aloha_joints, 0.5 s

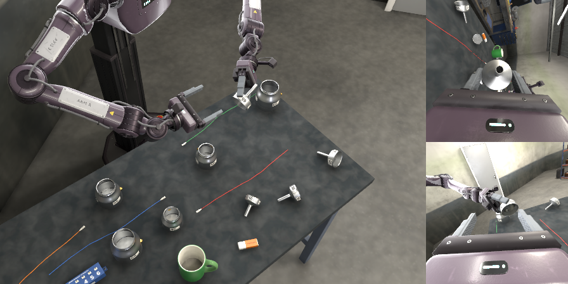R joints 7 77 -38 109 -4 44 69, 463 -177 247, 34 94 -6, 90 -34 -26, 95. L joints 68 40 -103 98 7 6 140, 534 -71 200, 37 -90 -25, -18 -34 92, 64. Torso joints 811. Base. Camera 909 -920 1201, -30 52 -80, 85 52 2
[1.183, 0.706, -1.790, 1.715, 0.119, 0.109, 2.440, 0.58, 0.130, 1.345, -0.660, 1.902, -0.066, 0.768, 1.213, 0.86, 0.811, 0.000, 0.000, 0.000]

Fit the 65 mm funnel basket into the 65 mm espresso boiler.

[1.066, 0.798, -1.730, 1.725, 0.277, 0.402, 2.659, 0.50, 0.145, 0.978, -0.741, 1.679, 0.088, 0.983, 0.903, 0.86, 0.811, 0.000, 0.000, 0.000]
